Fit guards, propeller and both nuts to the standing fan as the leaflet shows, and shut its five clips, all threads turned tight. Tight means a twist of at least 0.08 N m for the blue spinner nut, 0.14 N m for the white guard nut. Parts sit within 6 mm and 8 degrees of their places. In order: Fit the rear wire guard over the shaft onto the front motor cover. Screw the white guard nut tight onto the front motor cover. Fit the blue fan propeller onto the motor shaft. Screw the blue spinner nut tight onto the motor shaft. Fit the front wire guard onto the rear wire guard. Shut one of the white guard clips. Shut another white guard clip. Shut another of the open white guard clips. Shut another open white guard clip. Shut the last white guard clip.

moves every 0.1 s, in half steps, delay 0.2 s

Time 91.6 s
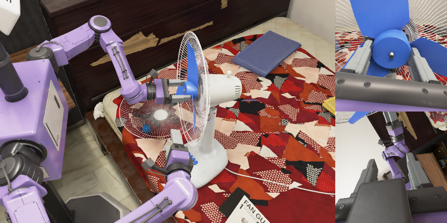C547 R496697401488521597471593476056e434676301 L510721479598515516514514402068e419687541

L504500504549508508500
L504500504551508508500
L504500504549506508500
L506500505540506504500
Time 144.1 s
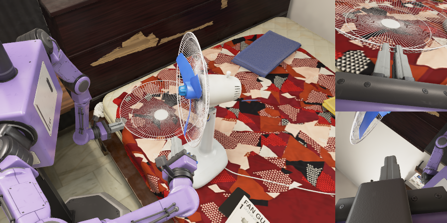C547 R499696400492510599428568487000e439657304 L423823524585521549550500413012e389730508

L506482505497500508500
L511462507492500515500e547448580
L517434512487500523500e563416618
L523414515485500526500
L526394515483500528500
L530380516483500530500
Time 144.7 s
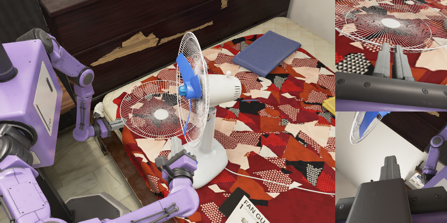C547 R499696400492510599428568487000e439656304 L424821525584526548550500413012e395724517

L530372516482500532500
L530368516482498532500
L528368515480498532500e428334607
L527366513480498534500
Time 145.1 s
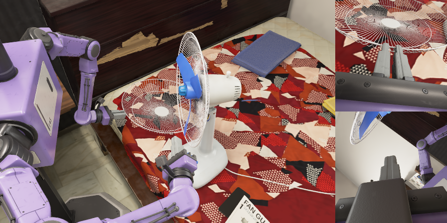C547 R499696400492510599428568487000e439656304 L429803528577545545550501413012e402703537

L527366513480498534500
L527366509478498534500
L532368506476498532500
L534368504474500531500e289460476
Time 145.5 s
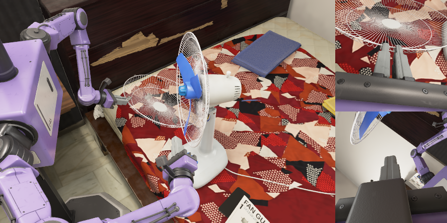C547 R499696400492510599428568487000e439656304 L433783532566563540550503414012e387677553

L538368506474502533500e343474468
L537366512474502535500
L536370518473502539500
L534374516473502541500
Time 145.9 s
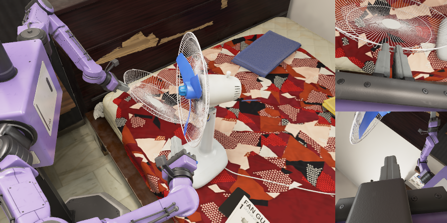C547 R499696400492510599428568487000e439657304 L437766533554577534551502414012e355668552

L532382516471502545500
L531390514471502547500
L531402512471502547500
L529410507473502545500
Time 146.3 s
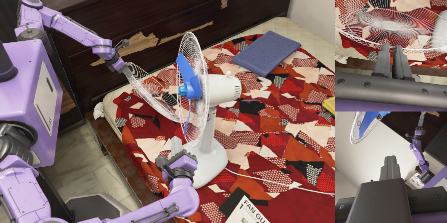C547 R499696400492510599428568487000e439656304 L443744537534592521551501414012e349666550

L525414493478504538500
L519412472485506528500
L516406447492512513500
L516402427500518502500
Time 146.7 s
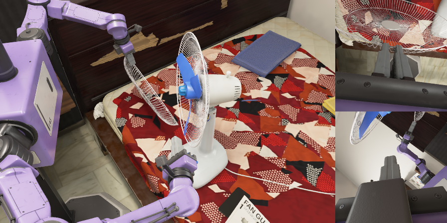C547 R499696400492510599428568487000e439656304 L447730538512599507550501413012e360665554

L518398411503524492500
L523398404506526487500
L525402400506528481500
L528404398506526479500
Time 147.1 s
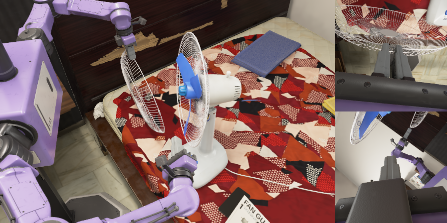C547 R499696400492510599428568487000e439656304 L450717531507600504544500410012e367663555

L530404397507526475500
L530404395507522475500
L534406393507520471500
L534408393507518471500
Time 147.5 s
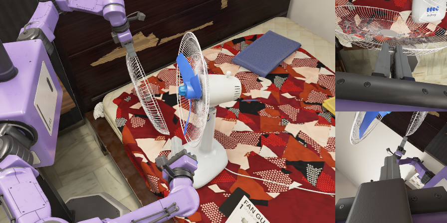C547 R499696400492510599428568487000e439656304 L454701514518598506529500404012e374660555

L534412397508516469500e582466485
L533416401506512468500e581464481
L531422407506508468500
L530428413503506470500
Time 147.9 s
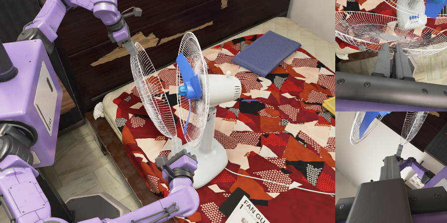C547 R499696400492510599428568487000e439656304 L460687498533594507520501402012e386655554

L529434421503504472500
L528438427503502472500
L528442433503500474500
L529448439505498474500
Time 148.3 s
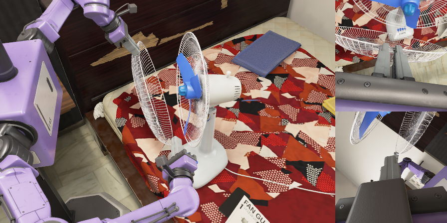C547 R499696400492510599428568487000e439656304 L465675484548587508516501401012e398649550

L528454451504496478500
L526462463504496480500
L521474478
L511484489501498492500
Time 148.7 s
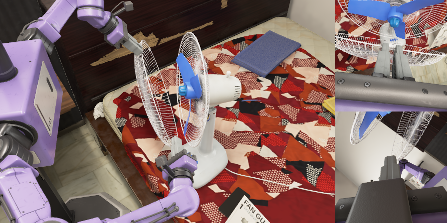C547 R499696400492510599428568487000e439656304 L469667475558580511517501401012e407643545

hold
hold
L498498500
L498498500500500498500
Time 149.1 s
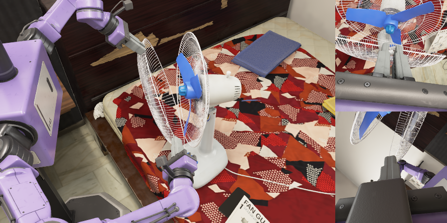C547 R499696400492510599428568487000e439656304 L472664472562577512518501402012e410640542

hold
hold
hold
hold
